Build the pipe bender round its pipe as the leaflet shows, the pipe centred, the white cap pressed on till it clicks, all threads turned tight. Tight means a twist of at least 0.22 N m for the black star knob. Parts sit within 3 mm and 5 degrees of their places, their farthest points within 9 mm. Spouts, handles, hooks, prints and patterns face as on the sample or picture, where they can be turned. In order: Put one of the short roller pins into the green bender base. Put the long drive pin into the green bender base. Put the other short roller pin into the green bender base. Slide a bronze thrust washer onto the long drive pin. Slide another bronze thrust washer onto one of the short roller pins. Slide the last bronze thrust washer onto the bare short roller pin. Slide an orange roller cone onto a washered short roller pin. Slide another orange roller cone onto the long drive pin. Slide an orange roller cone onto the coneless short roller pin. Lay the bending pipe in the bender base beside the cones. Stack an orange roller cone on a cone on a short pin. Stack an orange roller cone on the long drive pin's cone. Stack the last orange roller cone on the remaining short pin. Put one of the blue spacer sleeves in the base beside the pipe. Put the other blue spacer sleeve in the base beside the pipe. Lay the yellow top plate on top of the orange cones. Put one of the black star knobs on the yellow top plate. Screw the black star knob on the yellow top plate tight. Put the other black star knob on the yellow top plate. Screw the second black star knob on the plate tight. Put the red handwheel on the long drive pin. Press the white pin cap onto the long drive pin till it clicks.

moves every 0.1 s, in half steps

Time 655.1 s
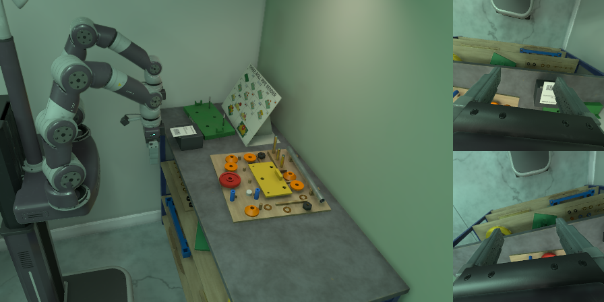C535 R448705536500600501474499596094e402613498 L441707605500600500473500596094e384614585

R498498499 L498498499
B500500502
B501498506
B503497513
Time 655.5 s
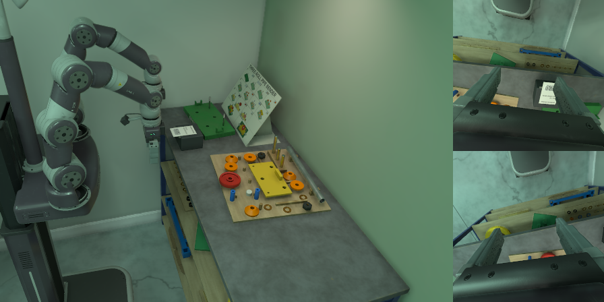C535 R448704537500600501473500596094e403613498 L440707605500600500472500596094e384614585

B504495521
B505493528
B506491534
B508490540
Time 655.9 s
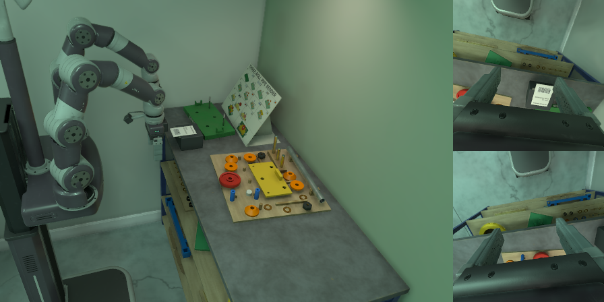C535 R450704541500600501466500594094e407613499 L437707609500600500465500594094e382614584

B509489547
B510488552
B511487558
B512485562
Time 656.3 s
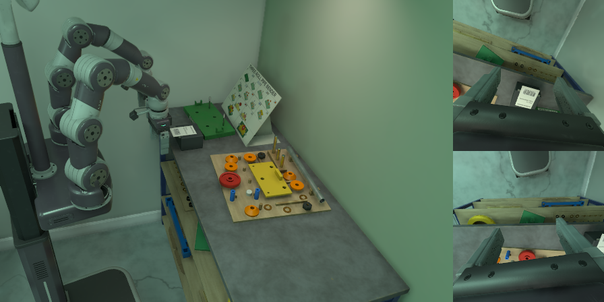C535 R452704550500600501452499588094e417613503 L429707615500600500452500588094e379614583

B513484568
B514483573
B515482576
B516481580
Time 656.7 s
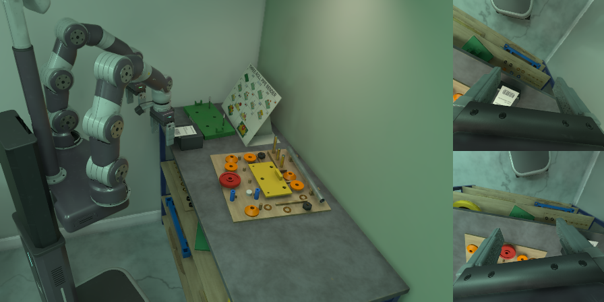C535 R453704565500600501433500574094e428613510 L416707623500600500433500574094e375614581

B517481582
B517480584
B517480587
B517480588
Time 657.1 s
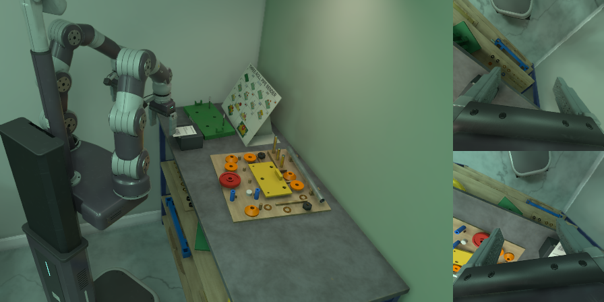C535 R451704581500600501417499556094e440613521 L400707628500600500417500555094e371614577

B518480588
B518479589
B518479588
B517479588
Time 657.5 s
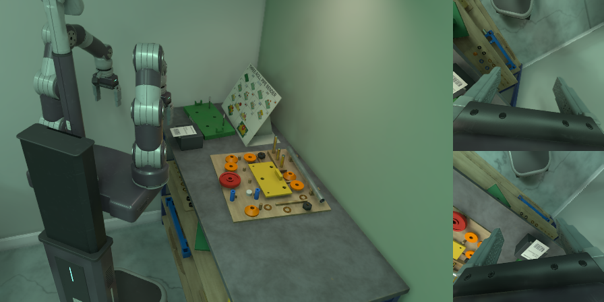C535 R445704595500600501407500536094e449613535 L385707629500600500406500535094e368614572

B517480586
B517481585
B517481581
B516481579
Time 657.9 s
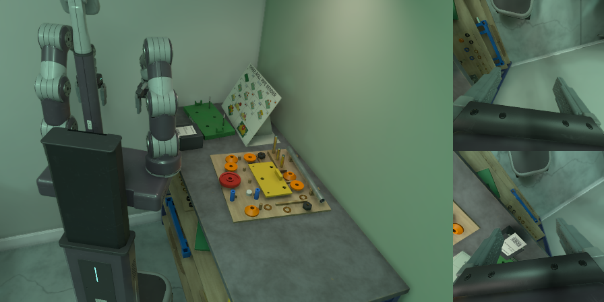C535 R436704608500600501401499512094e453613551 L369707627500600500401500511094e366614567

B515482575
B514484571
B513485566
B512485562
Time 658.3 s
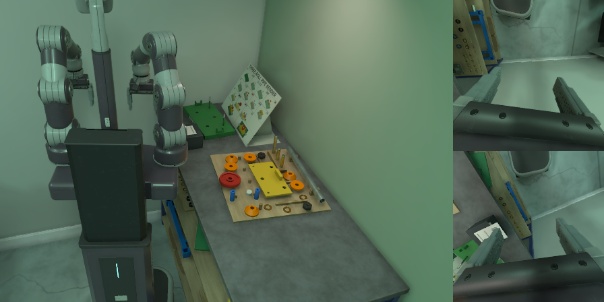C535 R424704617499600500401499489094e454613565 L355707621500600500401500488094e366614562

B511486557
B509488551
B508490545
B507491538
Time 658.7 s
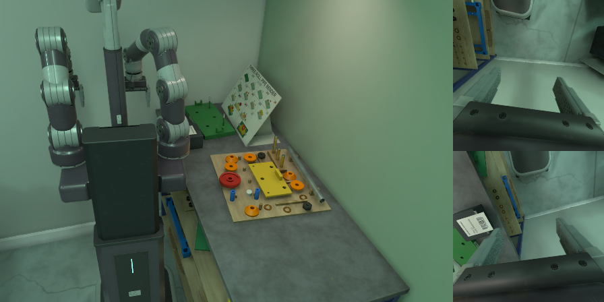C535 R416704622499600500403499475094e453613575 L347707615500600500403500474094e366614559

B506492532
B505494526
B504495519
B502497512
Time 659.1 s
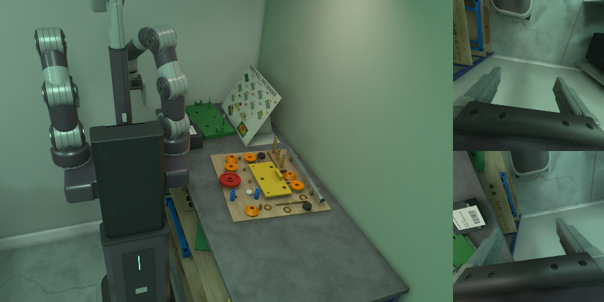C535 R412704624499600500405499469094e452613580 L344707613500600500405500468094e366614557

hold
hold
hold
hold
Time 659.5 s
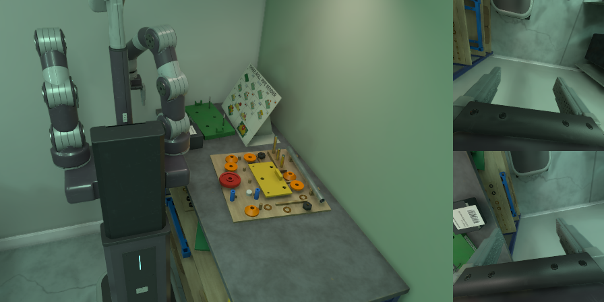C535 R411704623499600500405499468094e452613580 L343707612500600500406500467094e366614557

hold
hold
R501490498e500492500 L501490498e500492500
R501476498e500478500 L501476498e500478500
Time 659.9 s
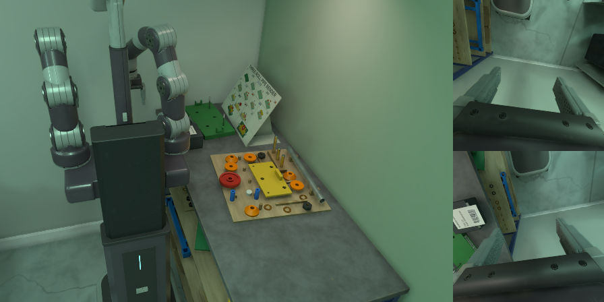C535 R411703624499600500405499468094e452613580 L343706612500600500405500467094e366614557

R501462498e500464500 L501462498e500464500
R502452497e501456498 L502450497e501456498
R502444497e502454497 L502444497e501452496
R501446498e502454497 L501446498e502454497
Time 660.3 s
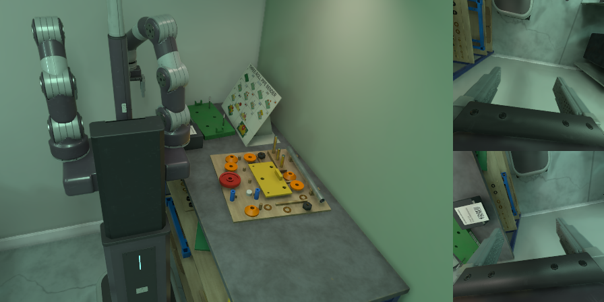C535 R411693623499600500405499468094e453604580 L343695612500600500405500467094e367605556

R501452498e500456500 L501452498e500456500
R501458498e499456502 L501456498e500456500
R501456498e500456500 L501456498e500456500
R501456498e500456500 L501456498e500456500
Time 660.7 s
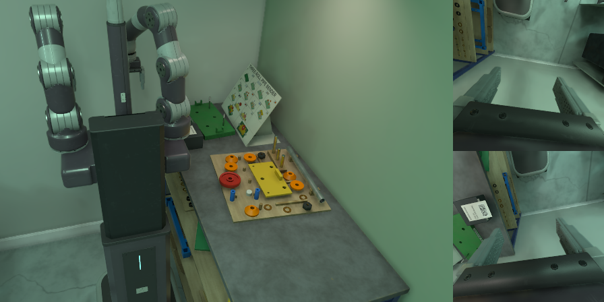C535 R411684623499600500405499468094e453595580 L343686612500600500405500467094e367596556

R501456498e500456500 L501456498e500456500
R501456498e500456500 L502456497e500456500
R501462498e499458502 L501462498e499458502
R501474498e497464505 L501474498e498464506
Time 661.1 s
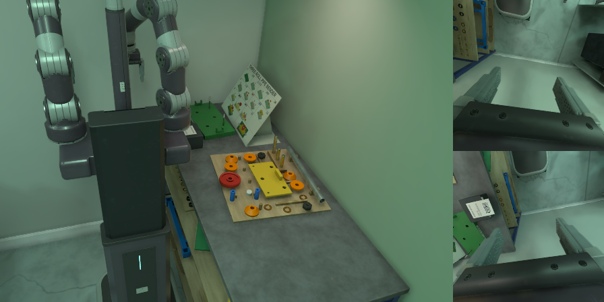C535 R411676623499600500405499468094e453586580 L343678612500600501405500467094e367587556

L501488498
R501496498
hold
hold
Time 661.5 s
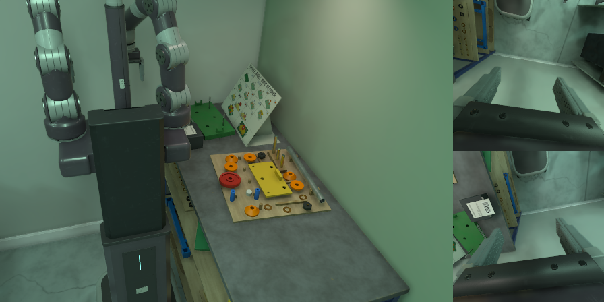C535 R411675624499600500405499468094e452584580 L343677612500600500405500467094e366585557

hold
E497500
E481502
E454506
E421510
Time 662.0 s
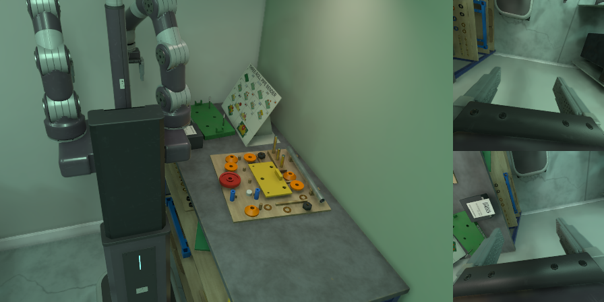C535 R411675623499600500405499468094e452584580 L343677612500600500405500467094e366585557

E390514
E364517
E347519
R502498498 L502498498 E339520
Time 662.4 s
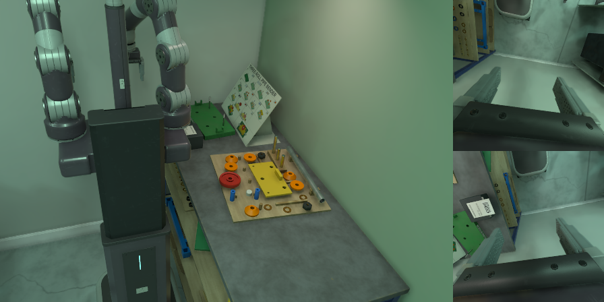C535 R411675623499600500405499468094e452584580 L343677612500600500405500467094e366585557

E342520
E355518
E379515
E410511
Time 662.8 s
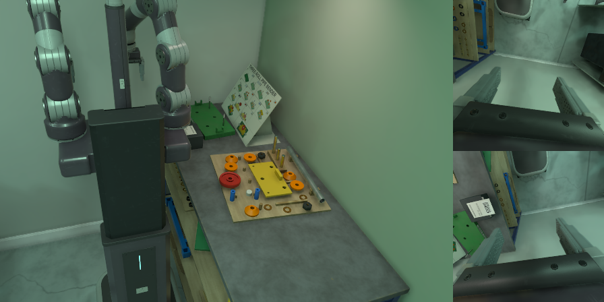C535 R411675624499600500405499468094e452584580 L343677612500600500405500467094e366585557

E446507
hold
hold
hold
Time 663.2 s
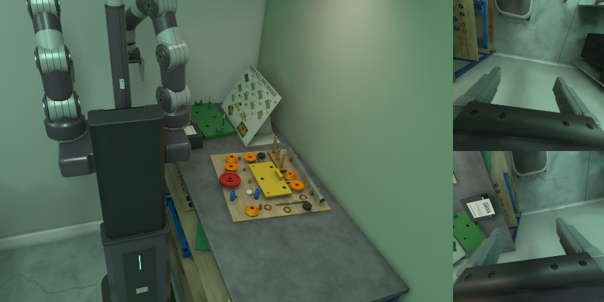C535 R411675624499600500405499468094e452584580 L343677612500600500405500467094e366585557

hold
hold
hold
R525496494500504500500
R552494490501510501460
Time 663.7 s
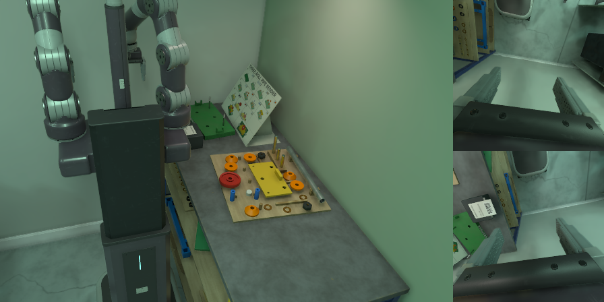C535 R414675623499600500405499470094e453583579 L343677612500600500405500467094e366585557

R581502485500516500460
R599516480500520497460e538488465
R610526480501526499474e533488468 Le499498501
R612532485503530500500
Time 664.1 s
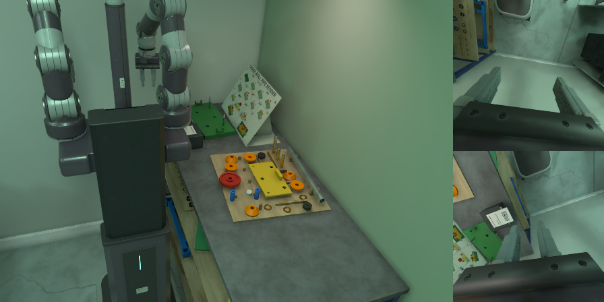C535 R434679620499600501401499485032e461581572 L343677612500600500405500467094e366585557

R606536487504534499500
R602536489504538499500
R595534490503540497500
R592532490503540497500
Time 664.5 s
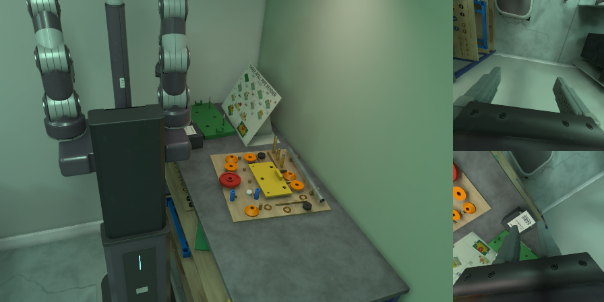C535 R454686619499600504401498512032e464581568 L343677612500600500405500467094e366585557

R586530490504538496500
R585528492504540496500
R581526490503540497500
R581526490503538497500
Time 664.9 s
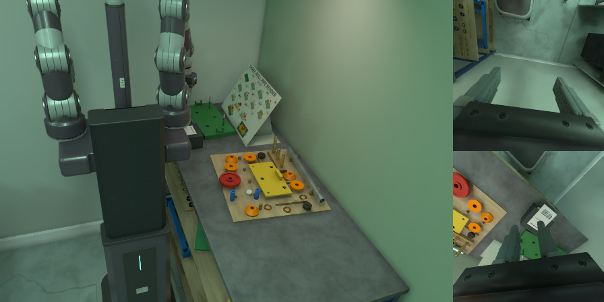C535 R469691617500600506406498535032e465582570 L343677612500600500405500467094e366585557

R582528489504538496500
R585528489504540496500
R586528487503540497500
R589528487501540496500
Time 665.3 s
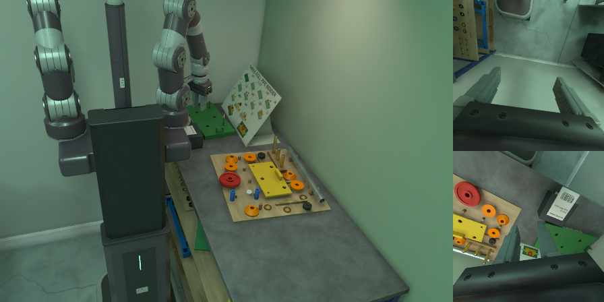C535 R488698615503600508422498562032e469583576 L343677612500600500405500467094e366585557

R595532485503540494500
R602534483503540494500
R605534480503536494500
R608534480501534493500
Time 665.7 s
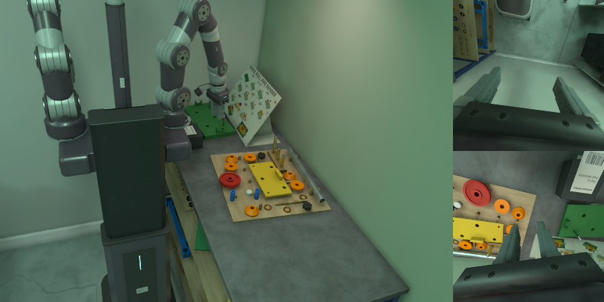C535 R509705613507599508441498581032e480587584 L344677612500600500405500467094e366585557

R609536479500530494500
R609538479501528496500
R609538479503524494500
R608536477501522493500
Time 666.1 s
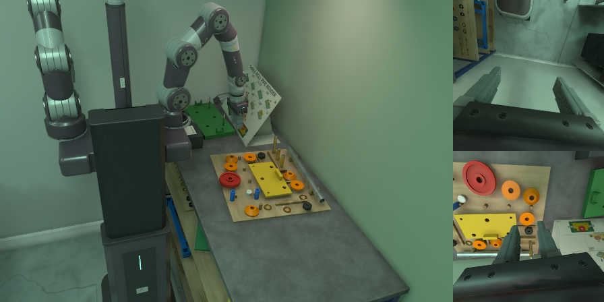C535 R531713609511599508457498590032e496594587 L344677612500600500405500467094e366585557

R608536477500518494500
R608538477500516494500
R608540477500514494500
R608540477500512494500
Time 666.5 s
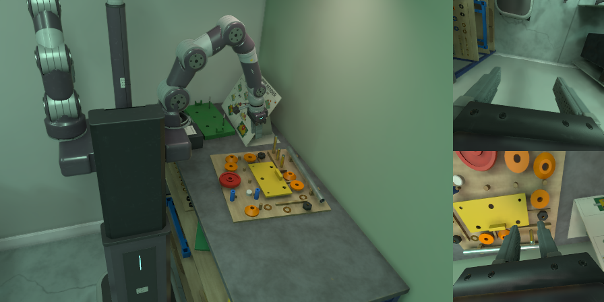C535 R554721605514599506467499595032e512603587 L344677612500600500405500467094e366585557

R606540479500510494500
R603542479500508494500
R599546480500506494500
R592550482500504494500
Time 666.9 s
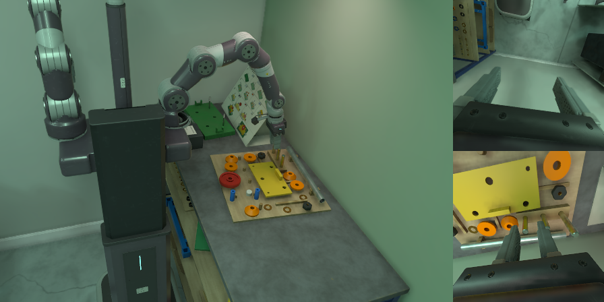C535 R575730601516599506472499596032e525616586 L344677612500600500405500467094e366585557

R572546485500504494500
R548538489
R524522493
hold
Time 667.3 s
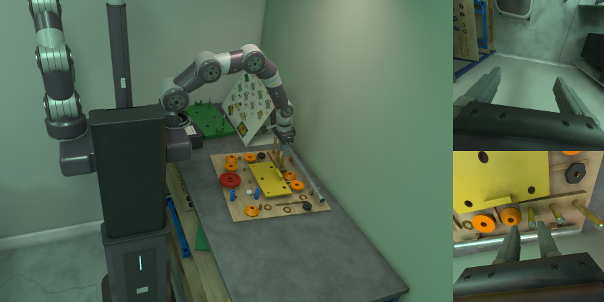C535 R584737600517598505474499596032e532626585 L344677612500600500405500467094e366585557

R499498499500500497500
hold
hold
R500500500
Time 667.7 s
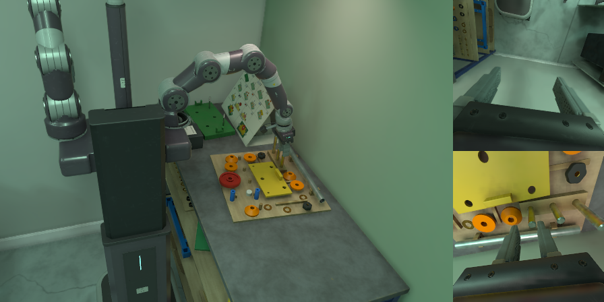C535 R584737600519598505474500596032e532626585 L344677612500600500405500467094e366585557

hold
R501506504
R504520513500502497500
R506536514
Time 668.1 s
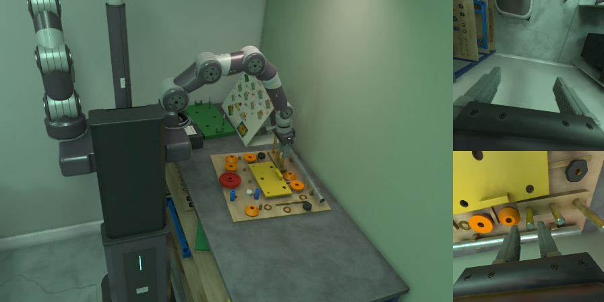C535 R585740601519598505474500597032e533628586 L344677612500600500405500467094e366585557

R503546508501500499500
R500542503501500499500
R499528499
R499512499
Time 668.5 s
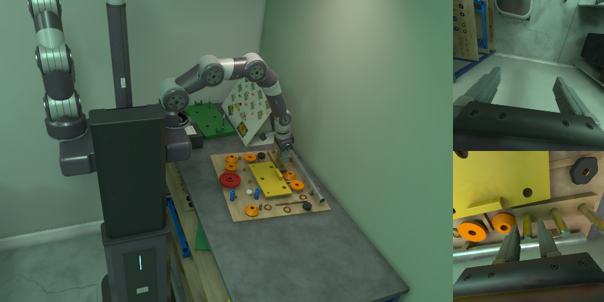C535 R585748602520598505474500597032e535635587 L344677612500600500405500467094e366585557

R497502497
hold
hold
R500498500500500500468
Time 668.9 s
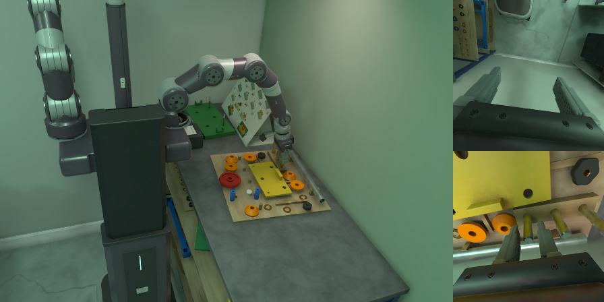C535 R585748602520598506474500597032e535636587 L344677612500600500406500467094e366585557

hold
hold
hold
R497484497
R497460497
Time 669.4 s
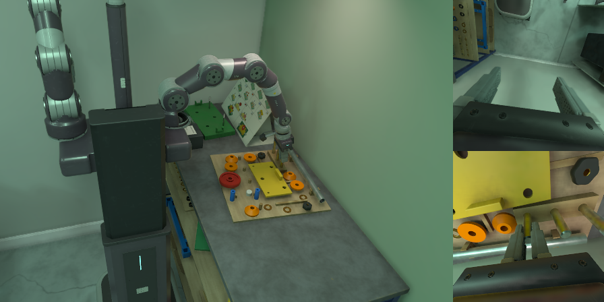C535 R585747602520598505474500597015e535635587 L344677612500600500405500467094e366585557

R493438504
R482430513500496500500
R462436527500490500500
R438446545500484500500
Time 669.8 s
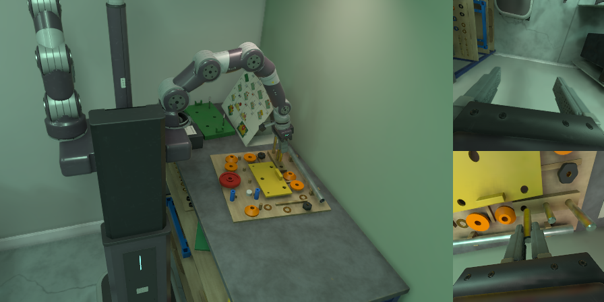C535 R582735605520598506472500596015e530624588 L344677612500600500406500467094e366585557

R418462562500478500500
R407474571500474503500
R404484573500472503500
R405490575501472501500
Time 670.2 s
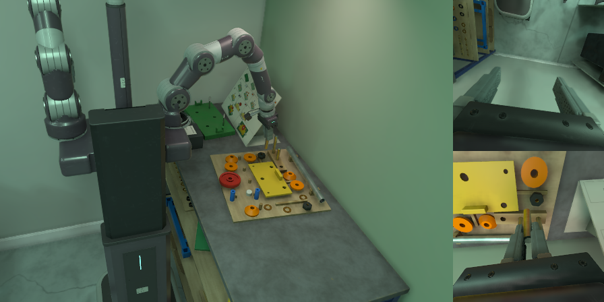C535 R564729618519598509456500590015e520615595 L344677612500600500405500467094e366585557

R405494575501470501500
R404496576500468503500
R405498578499466501500
R407500579500466500500
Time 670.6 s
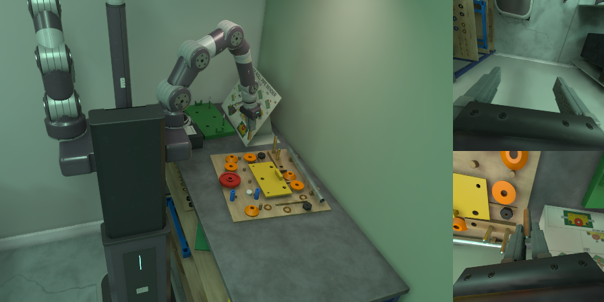C535 R547728632516598512440500580015e510612605 L344677612500600500405500467094e366585557

R408500581501466501500
R409498582501464501500
R412498585501466501500
R412498588501466501500
